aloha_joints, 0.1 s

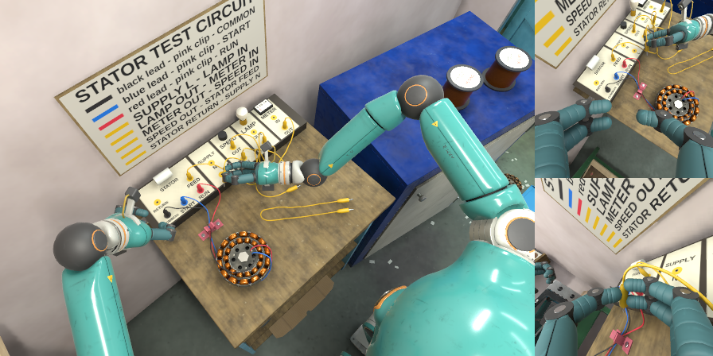R joints 127 52 -123 104 -38 -46 -76, 665 6 107, 76 65 -7, 43 -58 -69, 3, tips 0 -11 129, 12 8 130, -12 10 130. L joints 115 71 -60 73 -69 84 -125, 637 214 216, 23 -46 -86, -92 -39 -4, 29, tips 0 24 130, 12 -23 131, -12 -22 131. Torso joints 386. Base. Camera 253 241 942, 34 -32 -88, -73 -68 -3
[2.000, 1.232, -1.047, 1.268, -1.196, 1.471, -2.183, 0.23, 0.000, 0.024, 0.130, 0.012, -0.023, 0.131, -0.012, -0.022, 0.131, 2.223, 0.914, -2.147, 1.818, -0.663, -0.795, -1.322, 0.02, 0.000, -0.011, 0.129, 0.012, 0.008, 0.130, -0.012, 0.010, 0.130, 0.386, 0.000, 0.000, 0.000]

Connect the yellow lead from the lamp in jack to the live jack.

[1.996, 1.232, -1.048, 1.269, -1.196, 1.468, -2.183, 0.23, 0.000, 0.023, 0.130, 0.012, -0.023, 0.131, -0.012, -0.022, 0.131, 2.260, 0.813, -2.186, 1.787, -0.424, -0.937, -1.614, 0.00, 0.000, 0.007, 0.116, 0.012, -0.006, 0.121, -0.012, -0.006, 0.121, 0.387, 0.000, 0.000, 0.000]
